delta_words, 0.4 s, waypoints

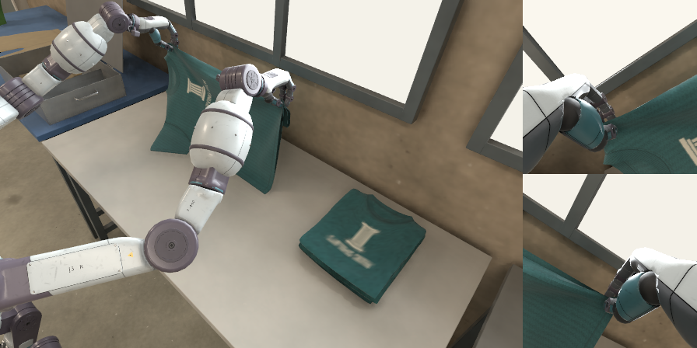R 77 575 971, 29 91 30, 63 -42 65, 0, tips 21 53 151, 26 72 154, 6 68 153. L -361 575 1397, 29 91 30, -63 42 -65, 0, tips 24 -53 150, 31 -72 154, 7 -71 153. Base. Camera 1709, 2 68 74, 100 -3 0

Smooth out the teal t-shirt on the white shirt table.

R right 13 up 56 away 13 tipaway 3 tipright 4t505529486i503475489m501491495 L right 13 up 56 away 14 tipaway 3 tipright 3t502474487i498522490m500510496 B500500500
